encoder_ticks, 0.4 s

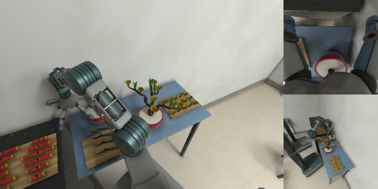R joints 20 -30 42 82 0 57 73, 669 17 107, 0 0 -100, 45 -89 0, 160, tips 0 -121 140, 120 0 141, 0 120 141, -120 0 141. Torso joints 593. Base. Head -45 44. Camera -2 105 789, 51 -51 -69, -71 -71 0
2278,1711,2522,2979,2048,2693,2876,160,0,-121,140,120,0,141,0,120,141,-120,0,141,593,0,0,2048,1535,2548

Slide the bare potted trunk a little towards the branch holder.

2276,1714,2538,2977,2048,2679,2876,160,0,-122,139,121,0,139,0,121,139,-121,0,139,593,0,0,2048,1535,2548
